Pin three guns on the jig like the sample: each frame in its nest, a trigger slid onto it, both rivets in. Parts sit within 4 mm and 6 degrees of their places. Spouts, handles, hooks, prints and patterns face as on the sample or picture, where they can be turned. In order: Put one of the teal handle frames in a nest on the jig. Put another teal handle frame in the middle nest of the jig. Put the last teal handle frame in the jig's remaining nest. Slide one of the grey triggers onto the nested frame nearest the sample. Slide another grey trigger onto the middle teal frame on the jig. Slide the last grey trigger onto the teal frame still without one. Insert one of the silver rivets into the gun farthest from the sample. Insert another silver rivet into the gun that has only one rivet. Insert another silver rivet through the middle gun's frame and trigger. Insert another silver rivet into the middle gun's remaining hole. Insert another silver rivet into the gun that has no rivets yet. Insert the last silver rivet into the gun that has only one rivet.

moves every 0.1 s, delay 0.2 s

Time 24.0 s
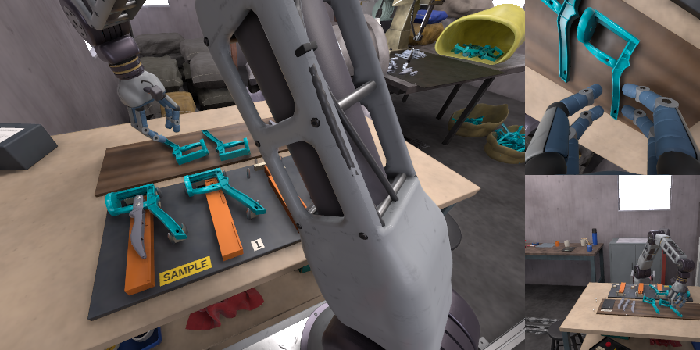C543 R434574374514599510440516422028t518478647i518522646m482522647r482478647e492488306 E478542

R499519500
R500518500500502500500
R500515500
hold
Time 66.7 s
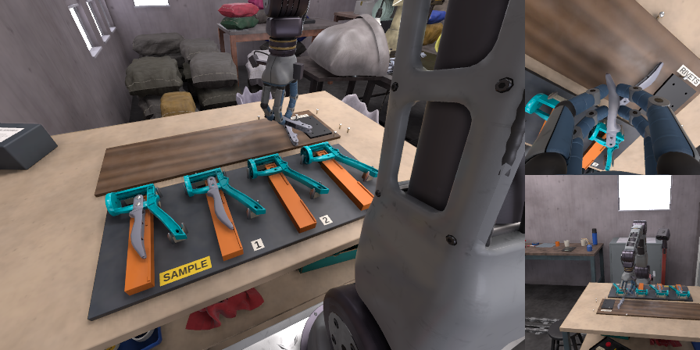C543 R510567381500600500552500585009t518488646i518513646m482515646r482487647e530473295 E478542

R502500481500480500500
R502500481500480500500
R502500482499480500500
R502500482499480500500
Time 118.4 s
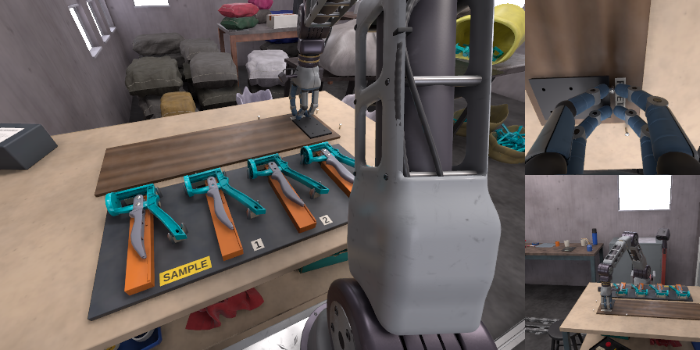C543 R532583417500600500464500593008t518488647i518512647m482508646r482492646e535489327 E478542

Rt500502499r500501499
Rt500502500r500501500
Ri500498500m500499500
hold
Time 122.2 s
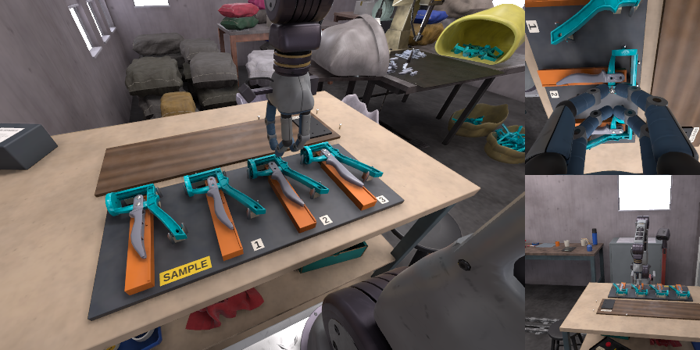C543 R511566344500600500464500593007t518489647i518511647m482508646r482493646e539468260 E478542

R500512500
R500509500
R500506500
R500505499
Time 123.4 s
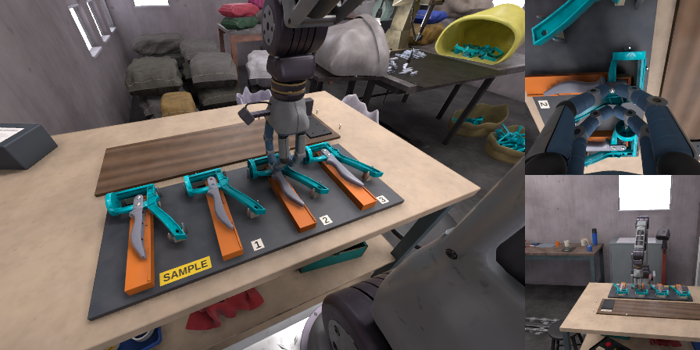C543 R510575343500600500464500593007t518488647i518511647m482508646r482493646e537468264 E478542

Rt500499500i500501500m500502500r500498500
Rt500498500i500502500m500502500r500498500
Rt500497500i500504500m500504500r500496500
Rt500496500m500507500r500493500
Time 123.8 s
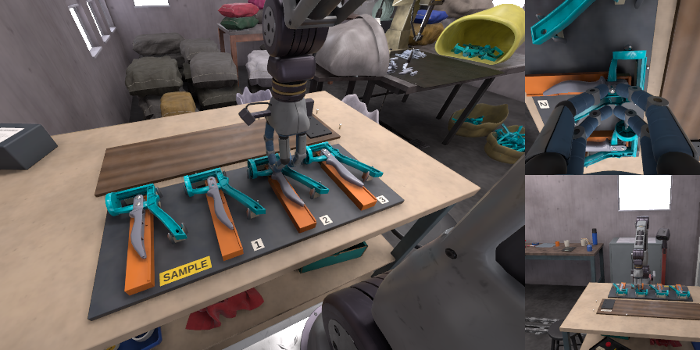C543 R511575343500600500464500593009t518487647i518512647m482509646r482492646e537468264 E478542

Rt500498500
hold
hold
hold
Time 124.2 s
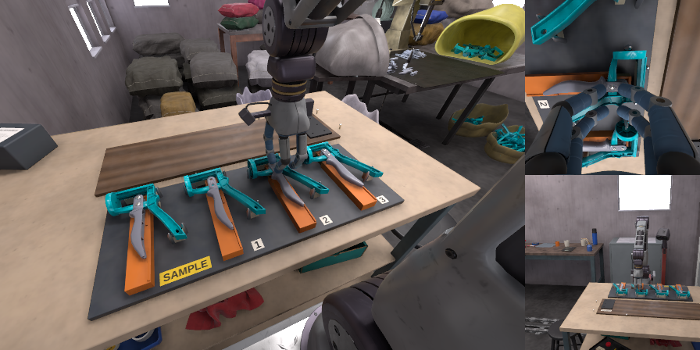C543 R511575343500600500464500593016t518484647i518516647m482515646r482486646e537468264 E478542

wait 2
R500494501
R503488503
R512484512500503500500
R522485522499507500500
R531489533500510500500
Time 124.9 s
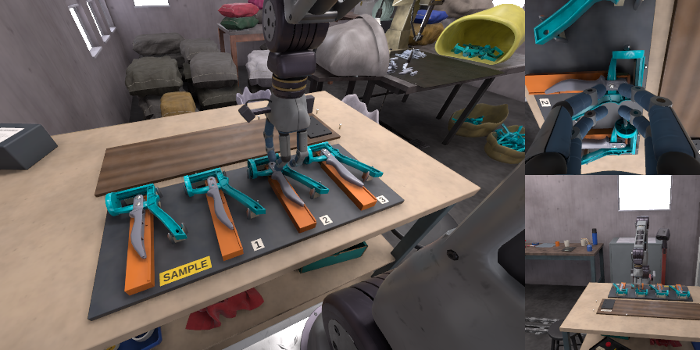C543 R511573344500600500464500593016t518484647i518516647m482516646r482484646e538468263 E478542

R538495539500512500500
R541499543500512500500
R542500543500512500500
R542500543500513499500
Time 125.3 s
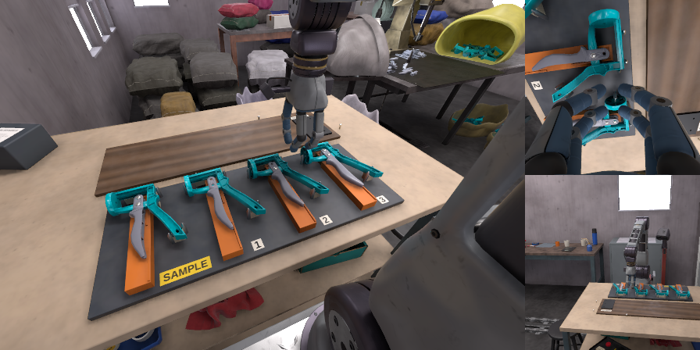C543 R522568355500600500476500597016t518484647i518516647m482516646r482484646e536468269 E478542

R542501543500513499500
R541501544501513499500
R541500543501513499500
R542500543501513499500
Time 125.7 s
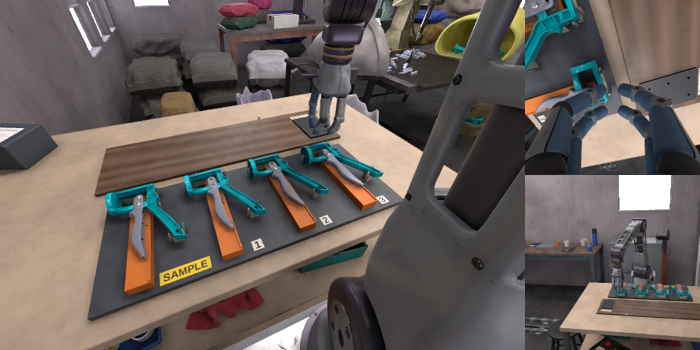C543 R539568373499600499493501600016t518484647i518516647m482516646r482484646e538470285 E478542

R542501543500512500500
R540503541500512500500
R536508537501511500500
R527517528501508499500
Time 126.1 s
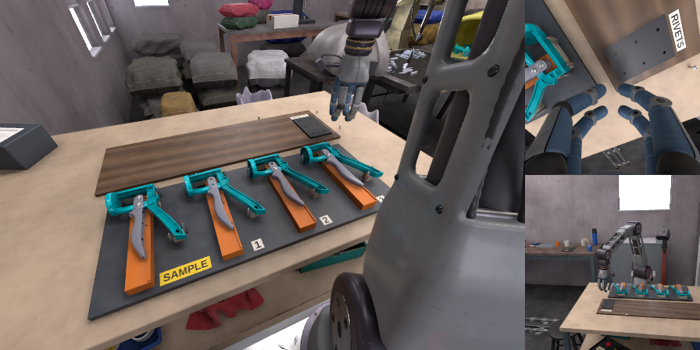C543 R555568390499600499511501599016t518484647i518516647m482516646r482484646e543475302 E478542

R517524518501505499500
R508524509500503499500
R503518503
R500510501
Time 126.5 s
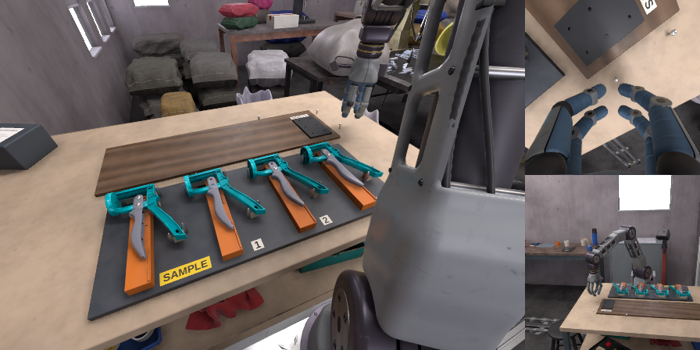C543 R567575402500600500523500597016t518484647i518516647m482516646r482484646e548482314 E478542

R500503500
hold
hold
hold
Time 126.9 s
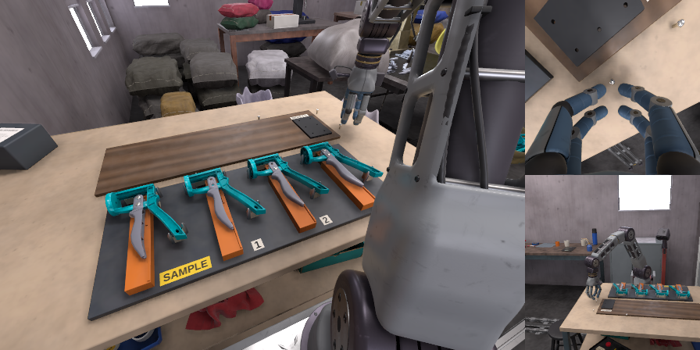C543 R568579403500600500524500597016t518484647i518516647m482516646r482484646e549483317 E478542

R498503500
R497506501
R497509501
R498511500
R499511500
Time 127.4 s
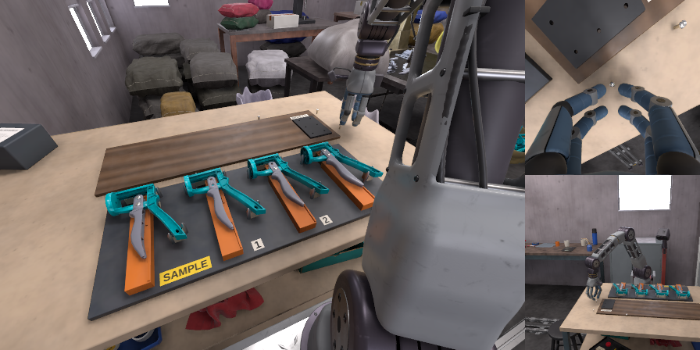C543 R567581403500600500524500597016t518484647i518516647m482516646r482484646e549483317 E478542

R499509500
hold
hold
hold
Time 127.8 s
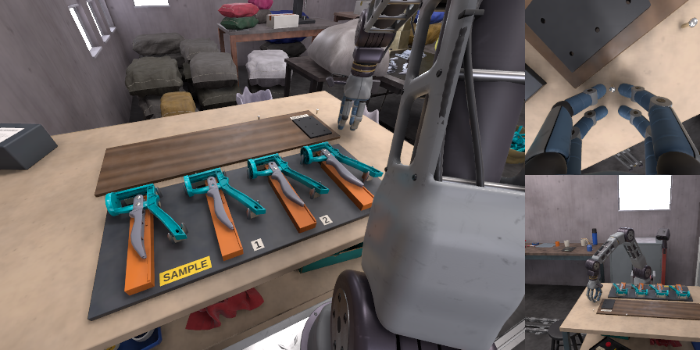C543 R566585403500600500524500597016t518484647i518516647m482516646r482484646e549484318 E478542

Rt500504499i500495499m500497500r500503500
Rt500506499i500494499m500495500r500504500
Rt500505500r500504500
Rt500504500i500495500m500495500r500505500
Rt500499500i500501500m500495500r500505500
Ri500501500m500495500r500505500
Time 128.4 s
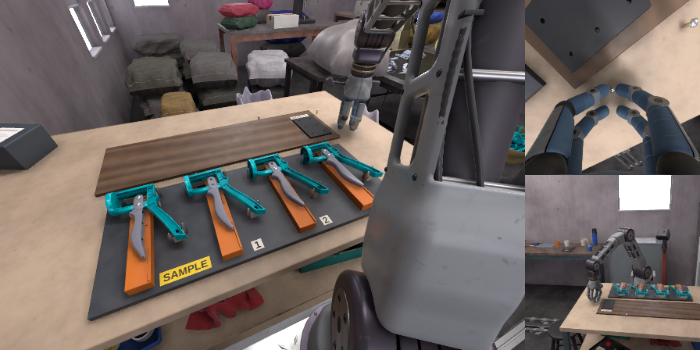C543 R566585403500600500524500597008t518489646i518512646m482512647r482488646e549484318 E478542

Rm500495500r500505500
Rt500501500i500498500m500499500r500501500
Ri500497499m500500499r500500499
Rt500501500i500498500m500498500r500502500
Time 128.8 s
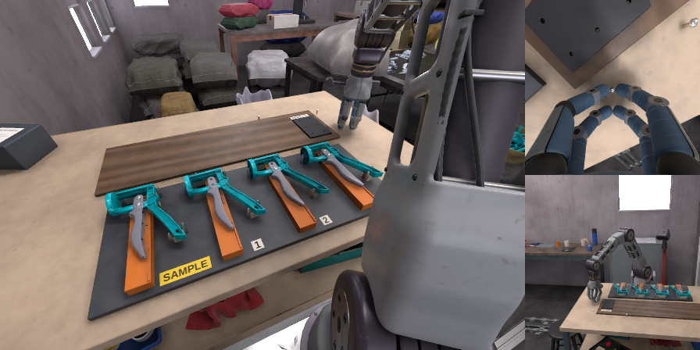C543 R566585403500600500524500597009t518488646i518513647m482507647r482493647e549484318 E478542

Ri500498499m500497499r500502499
hold
Rr500503499
Rt500502499
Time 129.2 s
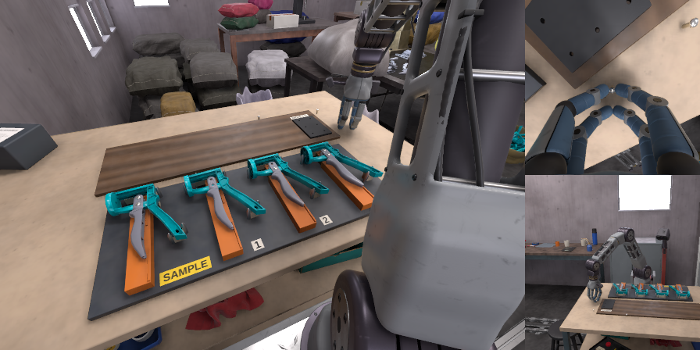C543 R566585403500600500524500597008t518488647i518512647m482507647r482493647e549484318 E478542

hold
Rr500502499
Rt500501500
hold
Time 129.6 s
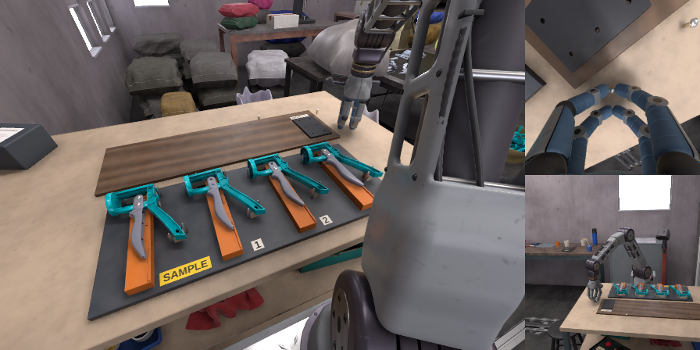C543 R566585403500600500524500597007t518488646i518511646m482507647r482493647e549484318 E478542

R500495500
R500488500
R500476500
R500467500
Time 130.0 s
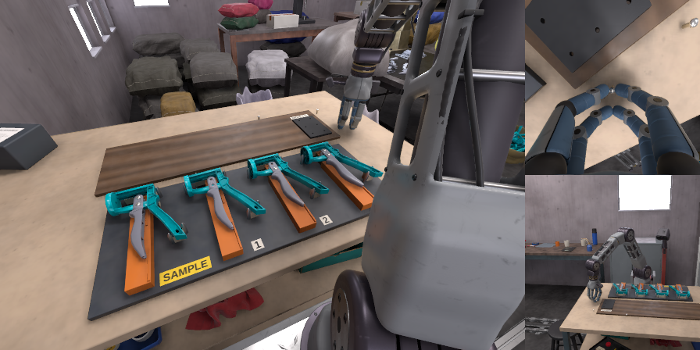C543 R566584403500600500524500597007t518488647i518511646m482507647r482493647e549484318 E478542

R498460498
R495459494
R486465485
R476474476
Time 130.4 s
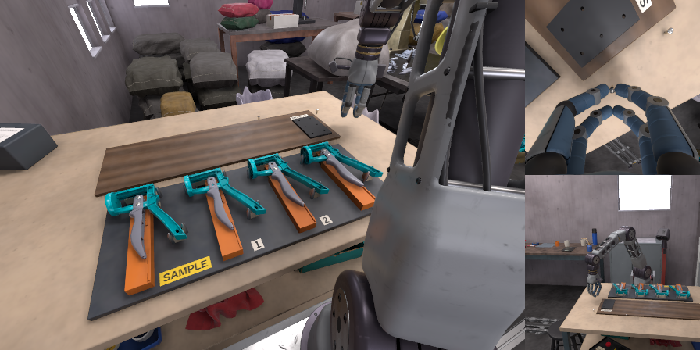C543 R566572403500600500524500597007t518488647i518511646m482507647r482493647e548482314 E478542

R466487467
R461495462
R459500458500500501500
R459500458
